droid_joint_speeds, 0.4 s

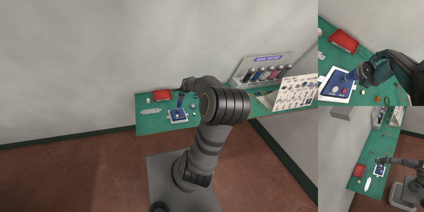R joints 26 13 13 113 -19 19 21, 513 -112 1017, -1 0 -100, 94 -33 -1, 58, tips 13 3 104, 20 74 105, 5 75 105. Torso joints 591. Base. Camera 14 145 1557, 62 -12 -78, -18 -98 0

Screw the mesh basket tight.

[1.35, 0.42, 1.28, -0.22, 0.79, 0.30, -2.07, 0.27, 0.000, 0.000, 0.000, 0.000, 0.000, 0.000, 0.000, 0.000, 0.000, 0.000, 0.000, 0.000, 0.000]
